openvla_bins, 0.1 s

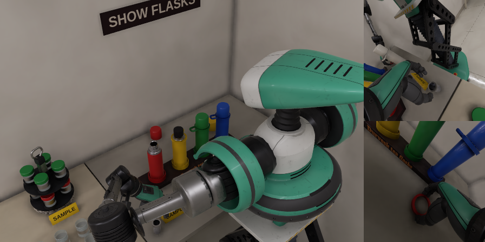R 291 161 1610, 2 79 61, -70 -42 58, 62, tips 15 9 125, 24 86 126, 6 86 125, -10 41 57, -21 41 52. L -94 335 1255, 4 80 59, -99 12 -11, 54, tips 15 -13 124, 24 -81 126, 6 -81 125, -10 -40 66, -22 -39 59. Base. Camera 1116, -3 -80 -60

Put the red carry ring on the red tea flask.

128 128 128 128 128 128 125 129 129 128 128 128 128 128 127 128 128 129 127 128 128 128 128 128 128 128 128 128 142 128 128 128 128 128 128 128 128 128 128 128 128 128 128 128 128 128 128
